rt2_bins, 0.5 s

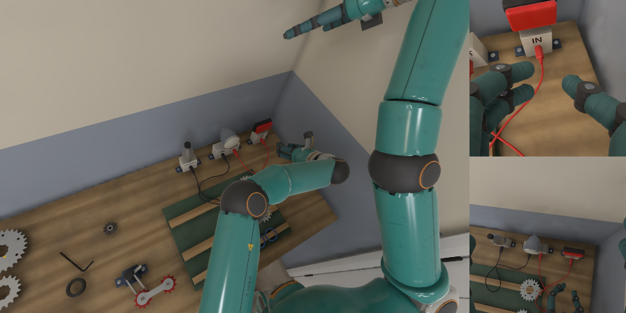R 647 -156 528, 60 29 -75, 36 -93 -8, 126, tips 0 -75 146, 12 74 147, -12 74 147. L 566 -208 143, 76 -2 -64, -9 -99 -8, 24, tips 0 21 145, 12 -20 147, -12 -20 147. Camera 258 215 771, 43 -31 -85, -35 -92 16

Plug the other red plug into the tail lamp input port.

1 128 128 128 128 128 128 0 128 128 128 128 128 128 128 128 128 128 128 128 128 128 128 207 128 128 128 128 128 128 128 128 128
